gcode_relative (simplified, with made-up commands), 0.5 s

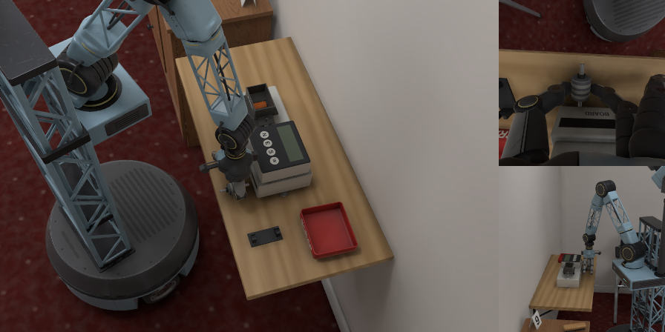R 267 -411 831, 0 0 -100, 35 94 0, 33, tips 0 -31 176, 30 120 161, 0 25 178, -30 124 157. Camera -233 -1074 2230, 35 42 -84, 80 -60 3

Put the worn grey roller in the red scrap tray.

G91 G1 X-2.2 Y-5.1 Z38.3 A0.0 B0.0 C0.0 S14.1
M100 (thumb) 0.0 22.0 -7.7
M100 (index) 0.0 -13.6 10.9
M100 (middle) 0.0 -26.1 -13.2
M100 (ring) 0.0 -13.2 10.1
